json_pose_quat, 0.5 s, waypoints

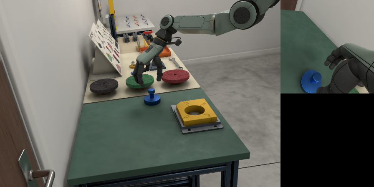R 708 -143 108, 1 0 -100, 79 62 1, 65, tips 19 14 148, 30 99 150, 8 98 150, -13 48 79. Base. Camera 363 927 582, 32 -85 -43, -95 -30 -10
{"arm": {"position": [0.708, -0.143, 0.108], "rotation": [0.003, 0.436, 0.900, 0.002], "gripper": 0.065, "thumb": [0.019, 0.014, 0.148], "index": [0.030, 0.099, 0.150], "middle": [0.008, 0.098, 0.150], "ring": [-0.013, 0.048, 0.079]}, "base": [0.000, 0.000, 0.000]}

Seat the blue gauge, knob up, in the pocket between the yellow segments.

{"arm": {"position": [0.701, -0.134, 0.076], "rotation": [0.004, 0.436, 0.900, 0.002], "gripper": 0.041, "thumb": [0.019, 0.026, 0.148], "index": [0.030, 0.087, 0.150], "middle": [0.008, 0.086, 0.150], "ring": [-0.013, 0.048, 0.080]}}
